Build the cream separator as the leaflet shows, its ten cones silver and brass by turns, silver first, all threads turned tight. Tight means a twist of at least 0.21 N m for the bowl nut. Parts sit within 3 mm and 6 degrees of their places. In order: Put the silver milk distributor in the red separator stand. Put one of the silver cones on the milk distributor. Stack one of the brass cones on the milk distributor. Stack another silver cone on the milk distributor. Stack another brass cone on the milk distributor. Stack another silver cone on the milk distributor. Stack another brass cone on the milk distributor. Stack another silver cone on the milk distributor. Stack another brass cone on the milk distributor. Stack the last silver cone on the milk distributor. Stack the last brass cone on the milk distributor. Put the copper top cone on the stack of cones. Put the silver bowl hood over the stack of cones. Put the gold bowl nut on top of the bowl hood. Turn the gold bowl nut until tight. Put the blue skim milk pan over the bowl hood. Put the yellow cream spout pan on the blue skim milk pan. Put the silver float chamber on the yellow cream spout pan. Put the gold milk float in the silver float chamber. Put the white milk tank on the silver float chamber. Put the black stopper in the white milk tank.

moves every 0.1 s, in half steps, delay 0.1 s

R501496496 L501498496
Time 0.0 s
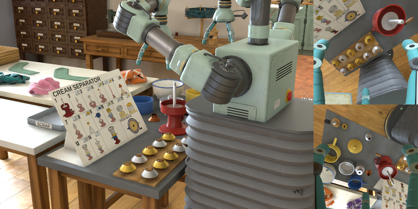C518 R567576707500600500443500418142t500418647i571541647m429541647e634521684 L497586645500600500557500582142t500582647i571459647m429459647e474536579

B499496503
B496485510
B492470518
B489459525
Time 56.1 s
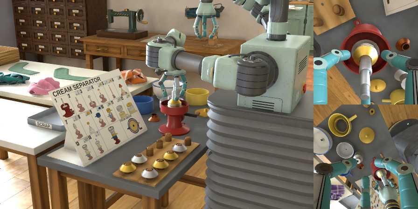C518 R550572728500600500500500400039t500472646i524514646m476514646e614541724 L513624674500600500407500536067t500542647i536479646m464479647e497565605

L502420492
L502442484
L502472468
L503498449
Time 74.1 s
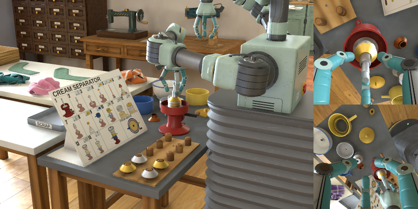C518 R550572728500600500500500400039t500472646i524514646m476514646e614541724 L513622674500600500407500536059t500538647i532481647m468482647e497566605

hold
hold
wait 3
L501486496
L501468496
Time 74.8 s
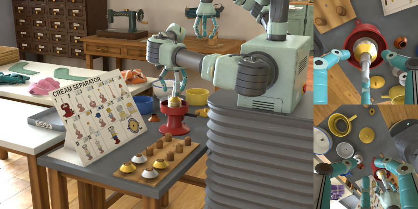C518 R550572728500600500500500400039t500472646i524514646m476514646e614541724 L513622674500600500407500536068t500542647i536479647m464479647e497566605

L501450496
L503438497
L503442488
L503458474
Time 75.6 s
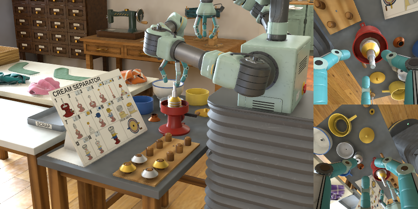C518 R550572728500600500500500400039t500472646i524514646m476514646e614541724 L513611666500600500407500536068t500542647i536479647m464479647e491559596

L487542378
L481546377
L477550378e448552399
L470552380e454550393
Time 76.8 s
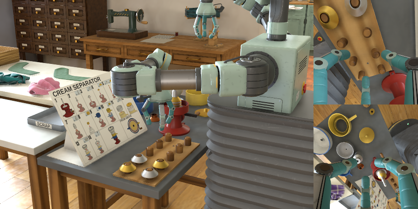C518 R550572728500600500500500400039t500472646i524514646m476514646e614541724 L494640608500600500407500536068t500542647i536479647m464479647e473580538

L435568410
L435568418
L443566433
L455560451
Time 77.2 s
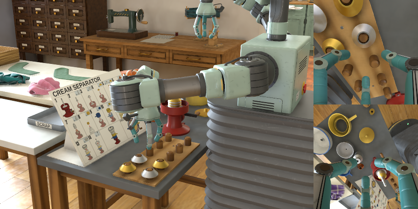C518 R550572728500600500500500400039t500472646i524514646m476514646e614541724 L482652594501600500407500536068t500542647i536479647m464479647e475585522

L473552470
L487544486
L497532495
hold
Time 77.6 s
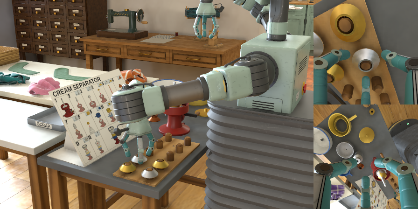C518 R550572728500600500500500400039t500472646i524514646m476514646e614541724 L477661589500600500407500536068t500542647i536479647m464479647e477589519

hold
hold
Lt500498500i499501500m501500500
L502498501t500494500i495503500m505502500
L504498501
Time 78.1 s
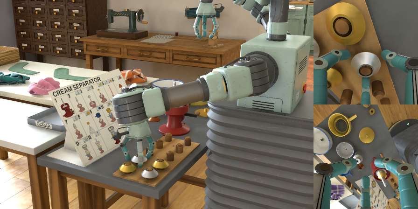C518 R550572728500600500500500400039t500472646i524514646m476514646e614541724 L477662589500600500407500536066t500540647i536480647m464479647e477590519

Lt500494500i495503500m505503500
Lt500494500i495503500m505503500
Li495503500m505503500
Lt500497499i497502499m503502499
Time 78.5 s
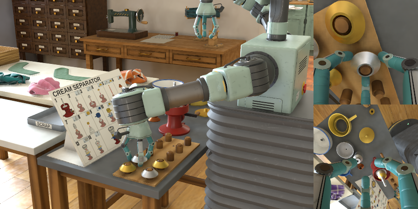C518 R550572728500600500500500400039t500472646i524514646m476514646e614541724 L478662589500600500407500536055t500534647i531482647m469482647e477590520

hold
L500494500
L500482500
L502466501
L505452505
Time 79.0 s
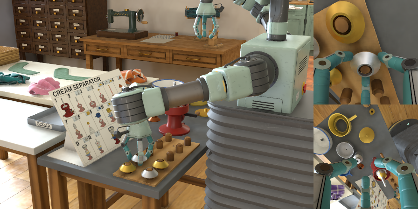C518 R550572728500600500500500400039t500472646i524514646m476514646e614541724 L478660589500600500407500536055t500534647i531482647m469482647e477589520

L509442513
L515434535
L524428556
L531422577
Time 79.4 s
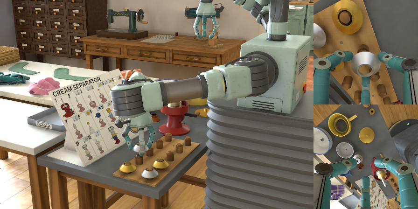C518 R550572727500600500500500400039t500472646i524514646m476514646e614541724 L480650594500600500407500536055t500534647i531482647m469482647e475583524

L536420588
L539420593
L541422596
L542424598
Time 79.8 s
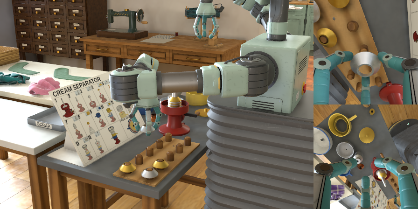C518 R550572728500600500500500400039t500472646i524514646m476514646e614541724 L486637610500600500407500536055t500534647i531482647m469482647e473576541

L542426600
L543430601
L543430601
L543432601
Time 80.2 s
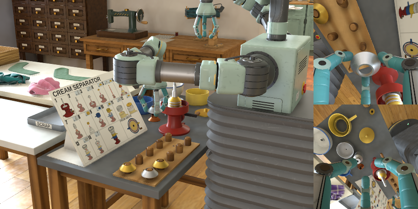C518 R550572728500600500500500400039t500472646i524514646m476514646e614541724 L494625628500600500407500536055t500534647i531482647m469482647e474569560

L543434603
L545436603
L544438605
L544442605
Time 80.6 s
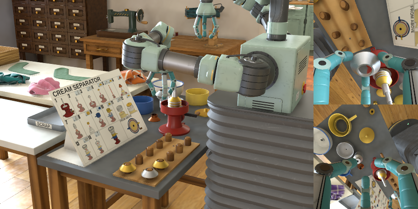C518 R550572728500600500500500400039t500472646i524514646m476514646e614541724 L501614646500600500407500536055t500534647i531482647m469482647e481561579

L544446607
L544456605
L542464598
L537482580
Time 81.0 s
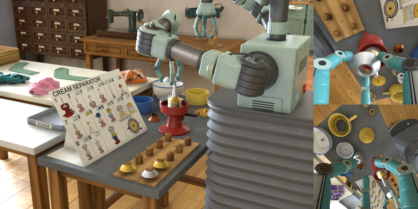C518 R550572728500600500500500400039t500472646i524514646m476514646e614541724 L509606665500600499407501536055t500534647i531482647m469482647e493554597

L527498561
L517524538
L509544519
L504562507e499556512
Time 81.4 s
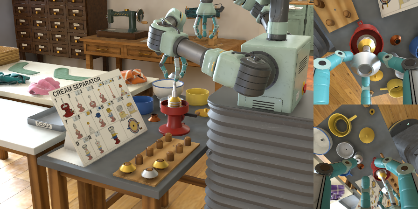C518 R550572728500600500500500400039t500472646i524514646m476514646e614541724 L513609674500600500407500536055t500534647i531482647m469482647e499556604

L502570501
L502564499
L501548496
L501526496
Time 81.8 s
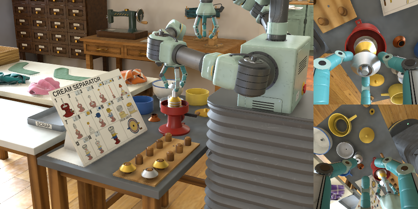C518 R550572728500600500500500400039t500472646i524514646m476514646e614541724 L513620674500600500407500536055t500534647i531482647m469482647e498565605

L501510496
hold
hold
hold
L501508496
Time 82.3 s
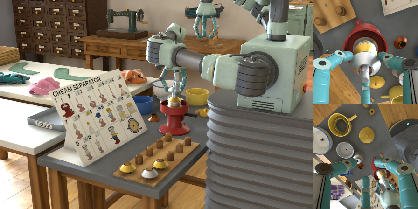C518 R550572728500600500500500400039t500472646i524514646m476514646e614541724 L513622674500600500407500536055t500534647i531482647m469482647e498566605

L501520496
L499532496
L499536496
L501534496
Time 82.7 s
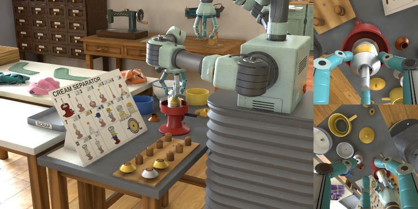C518 R550572728500600500500500400039t500472646i524514646m476514646e614541724 L513627674500600500407500536055t500534647i531482647m469482647e497569605

L501528496
L501516498
hold
L501500496
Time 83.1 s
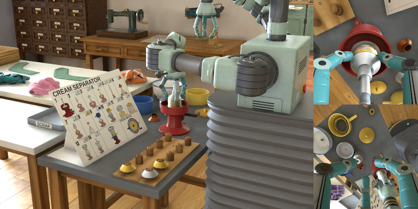C518 R550572728500600500500500400039t500472646i524514646m476514646e614541724 L513631674500600500407500536055t500534647i531482647m469482647e497572605

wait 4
Lt500499499i497501499m502501499
Lt500499500i499500500m501500500
Lt500501500i501500500m499500500
Lt500502500i502499500m498499500
Lt500504500i503498500m497498500
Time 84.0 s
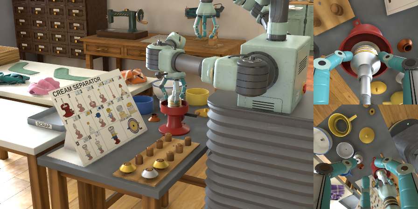C518 R550572728500600500500500400039t500472646i524514646m476514646e614541724 L513631674500600500407500536057t500536647i532482647m468482647e497572605

Lt500505500i504498500m496498500
Lt500505500i504498500m496498500
hold
Lt500502500
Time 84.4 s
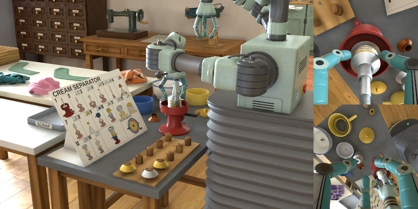C518 R550572728500600500500500400039t500472646i524514646m476514646e614541724 L513631674500600500407500536067t500541647i536479647m464479647e497572605

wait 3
L501494498
L501480498
L501460498
L503432497
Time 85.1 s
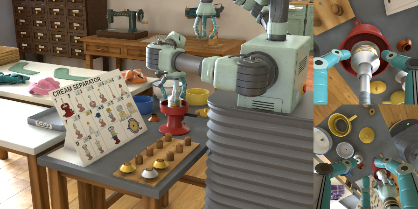C518 R550572728500600500500500400039t500472646i524514646m476514646e614541724 L513629674500600500407500536068t500542647i536479647m464479647e497570605

L503412497
L503404497
L502410492
L499432479
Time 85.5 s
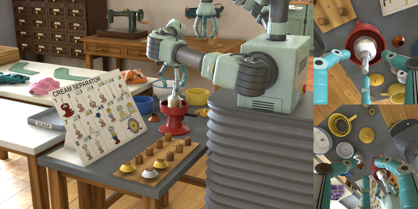C518 R550572728500600500500500400039t500472646i524514646m476514646e614541724 L513614674500600500407500536068t500542647i536479647m464479647e498560605

L495454464
L492480438
L488498414
L485518393e435526416
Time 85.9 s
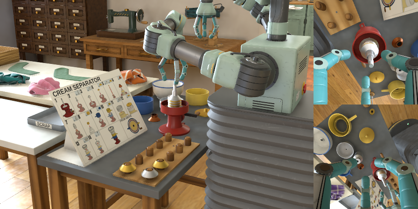C518 R550572728500600500500500400039t500472646i524514646m476514646e614541724 L512609665500600500407500536068t500542647i536479647m464479647e493556597

L483532379
L484544376
L482548375
L484552376
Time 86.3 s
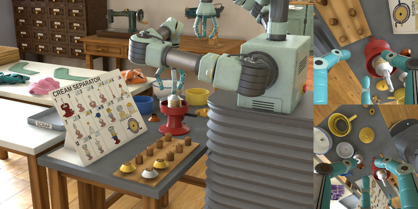C518 R550572728500600500500500400039t500472646i524514646m476514646e614541724 L508616645500600501407500536068t500542647i536479647m464479647e481563580

L483556377
L485558378
L485560380
L485562380
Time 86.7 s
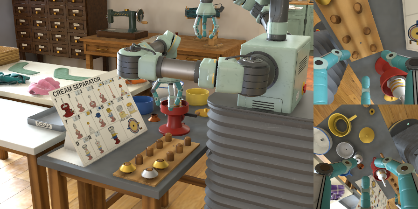C518 R550572728500600500500500400039t500472646i524514646m476514646e614541724 L505626624500600501407500536068t500542647i536479647m464479647e474571560

L485564380
L484564382
L484566384
L485570386
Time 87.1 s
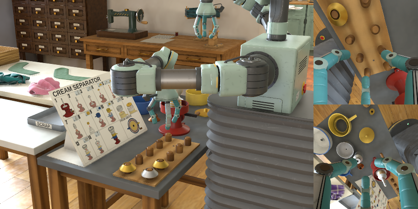C518 R550572728500600500500500400039t500472646i524514646m476514646e614541724 L501637604500600501407500536068t500542647i536479647m464479647e473578539

L484572388
L485574393
L487574401
L490570421
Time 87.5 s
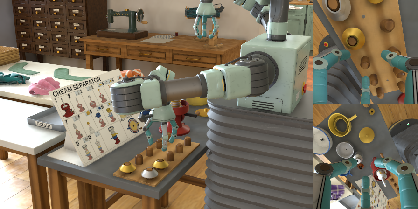C518 R550572728500600500500500400039t500472646i524514646m476514646e614541724 L498650586500600500407500536068t500542647i536479647m464479647e476585519

L495564443
L496552468
L498542485
L499526496
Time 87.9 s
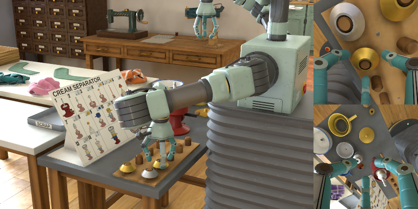C518 R550572727500600500500500400039t500472646i524514646m476514646e614541724 L497661578500600500407500536068t500542647i536479647m464479647e480590511

hold
hold
L502498499
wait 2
Lt500495500i495502500m504502500
hold
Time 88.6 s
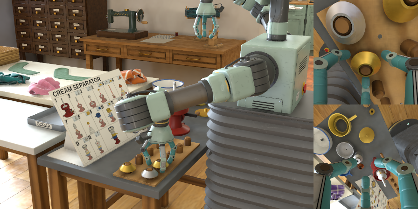C518 R550572728500600500500500400039t500472646i524514646m476514646e614541724 L497662578500600500407500536068t500542647i536479647m464479647e480591511

Lt500495500m504502500
Lt500495500i496503500m504503500
Lt500495500i496503500m504503500
Li496503500m504503500
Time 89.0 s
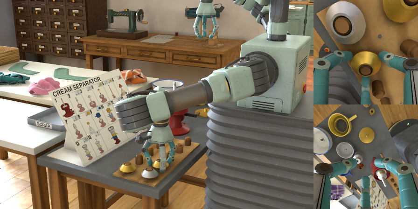C518 R550572728500600500500500400039t500472646i524514646m476514646e614541724 L497662578500600500407500536056t500535647i531482647m468482647e480591511

Lt500498499i497502499m503501499
hold
L501490498
L501474498
L501456502
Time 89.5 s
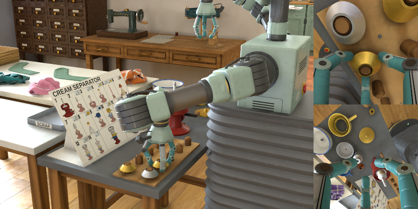C518 R550572728500600500500500400039t500472646i524514646m476514646e614541724 L497662578500600500407500536055t500535646i531482647m469482646e480590511

L504444507
L506434524
L508424546
L512418570
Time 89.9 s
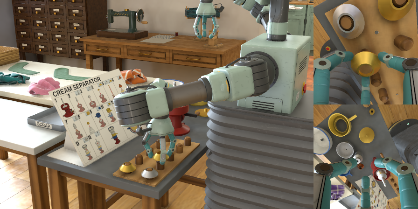C518 R550572727500600500500500400039t500472646i524514646m476514646e614541724 L497652581500600500407500536055t500535646i531482647m469482646e478585515

L515418589
L516420602
L519424608
L520428611m502502500
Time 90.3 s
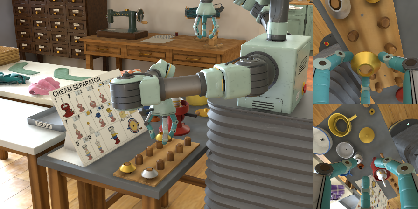C518 R550572728500600500500500400039t500472646i524514646m476514646e614541724 L500639596500600500407500536055t500535646i531482647m469482646e473578534

L520432611
L519434613
L519436615
L519440615
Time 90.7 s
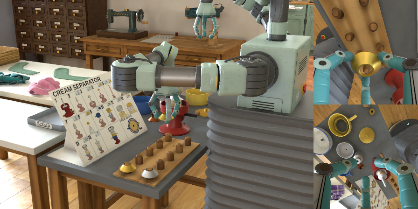C518 R550572728500600500500500400039t500472646i524514646m476514646e614541724 L503627616500600500407500536055t500535646i530482647m469482647e474571555

L521442615
L520444617
L520446617
L520448619
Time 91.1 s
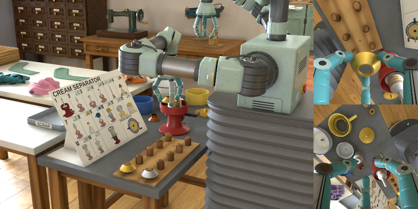C518 R550572728500600500500500400039t500472646i524514646m476514646e614541724 L507618637500600499407500536055t500535646i530482647m469482647e479563575

L520450619
L520454619
L518460617
L518470604
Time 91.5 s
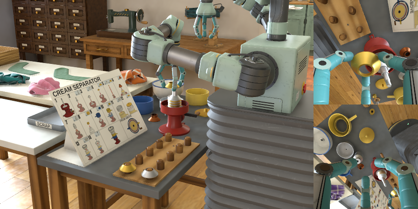C518 R550572728500600500500500400039t500472646i524514646m476514646e614541724 L510610658500600499407501536055t500535646i530482647m469482647e490557593

L515482585
L511500561
L505520535
L502542515
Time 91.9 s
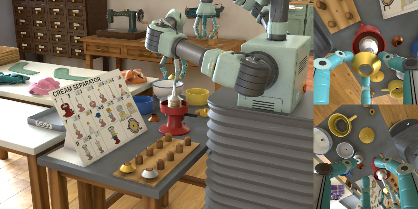C518 R550572728500600500500500400039t500472646i524514646m476514646e614541724 L513608673500600499407500536055t500535646i530482647m469482647e499556604

L501562504
L502566499
L502558499i497500499e495550503
L501538496e497536503
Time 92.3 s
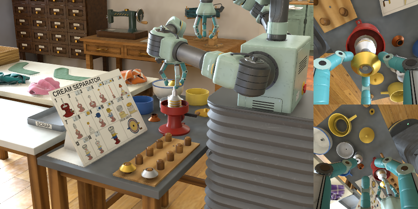C518 R550572728500600500500500400039t500472646i524514646m476514646e614541724 L513618674500600500407500536055t500535646i530482647m469482647e498563605

L501518496e500526506
L501504496e501510502
hold
hold
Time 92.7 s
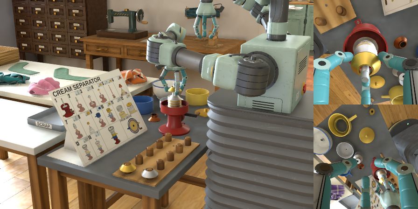C518 R550572728500600500500500400039t500472646i524514646m476514646e614541724 L513622674500600500407500536055t500535646i530481646m469482647e498566605

Li498502500m503502499
hold
L501500496
L499502496
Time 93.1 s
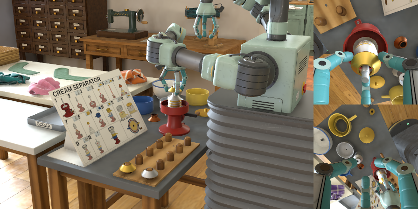C518 R550572728500600500500500400039t500472646i524514646m476514646e614541724 L513622674500600500407500536055t500535646i530482647m469483647e498566605

L500510494
L500516494
L501522496
L501526496
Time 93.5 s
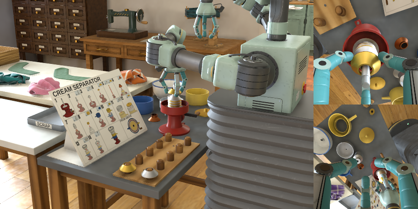C518 R550572728500600500500500400039t500472646i524514646m476514646e614541724 L513625674500600500407500536055t500535646i531482647m469483647e497568605

L501526496
L501522496
L501512498
L501504498
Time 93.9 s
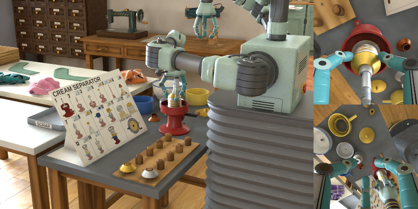C518 R550572728500600500500500400039t500472646i524514646m476514646e614541724 L513629674500600500407500536055t500535646i531482647m469483647e497571605

hold
L501498496
hold
Li498502499m503500499
hold
Lt500499500m502500499
